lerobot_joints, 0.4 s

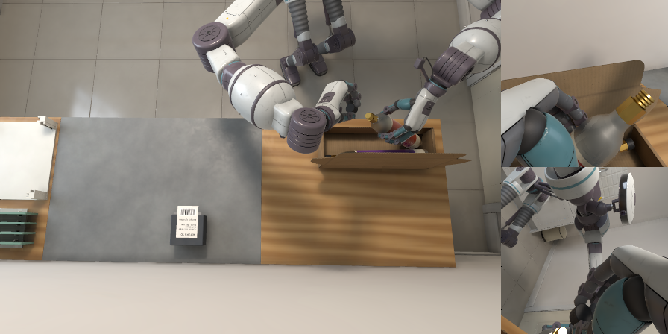R joints -39 116 100 81 156 -101 -120, 685 -339 362, 28 64 -72, -83 53 14, 16, tips 21 40 153, 34 79 155, 9 73 154. L joints 121 22 -68 99 74 -67 61, 748 -198 214, -21 -45 -87, -91 42 0, 53, tips 22 -20 153, 34 -93 155, 10 -94 154. Torso joints 271. Base. Camera 892 -723 1234, -18 5 -98, 39 92 -2
{"right_j1.pos": -39.1, "right_j2.pos": 116.2, "right_j3.pos": 99.8, "right_j4.pos": 81.4, "right_j5.pos": 155.8, "right_j6.pos": -100.8, "right_j7.pos": -120.4, "right_grip.pos": 13, "right_thumb_x.pos": 21.1, "right_thumb_y.pos": 39.8, "right_thumb_z.pos": 153.0, "right_index_x.pos": 34.0, "right_index_y.pos": 78.6, "right_index_z.pos": 154.8, "right_middle_x.pos": 8.5, "right_middle_y.pos": 72.8, "right_middle_z.pos": 153.7, "left_j1.pos": 120.9, "left_j2.pos": 21.8, "left_j3.pos": -68.1, "left_j4.pos": 98.6, "left_j5.pos": 73.9, "left_j6.pos": -66.5, "left_j7.pos": 61.2, "left_grip.pos": 44, "left_thumb_x.pos": 22.0, "left_thumb_y.pos": -20.3, "left_thumb_z.pos": 153.2, "left_index_x.pos": 33.5, "left_index_y.pos": -92.7, "left_index_z.pos": 154.7, "left_middle_x.pos": 9.5, "left_middle_y.pos": -94.1, "left_middle_z.pos": 153.6, "t1.pos": 270.5, "forward.pos": 0.0, "left.pos": 0.0, "turn_left.pos": 0.0}

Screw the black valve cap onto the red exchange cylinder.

{"right_j1.pos": -41.0, "right_j2.pos": 117.3, "right_j3.pos": 98.4, "right_j4.pos": 83.4, "right_j5.pos": 154.7, "right_j6.pos": -97.0, "right_j7.pos": -121.8, "right_grip.pos": 1, "right_thumb_x.pos": 27.1, "right_thumb_y.pos": 73.5, "right_thumb_z.pos": 139.2, "right_index_x.pos": 30.4, "right_index_y.pos": 56.0, "right_index_z.pos": 146.0, "right_middle_x.pos": 7.9, "right_middle_y.pos": 61.3, "right_middle_z.pos": 148.5, "left_j1.pos": 120.6, "left_j2.pos": 21.9, "left_j3.pos": -67.8, "left_j4.pos": 98.5, "left_j5.pos": 74.1, "left_j6.pos": -66.2, "left_j7.pos": 61.2, "left_grip.pos": 32, "left_thumb_x.pos": 23.0, "left_thumb_y.pos": -58.3, "left_thumb_z.pos": 143.2, "left_index_x.pos": 31.4, "left_index_y.pos": -73.2, "left_index_z.pos": 150.4, "left_middle_x.pos": 8.5, "left_middle_y.pos": -76.1, "left_middle_z.pos": 149.6, "t1.pos": 270.5, "forward.pos": 0.1, "left.pos": 0.1, "turn_left.pos": 0.0}
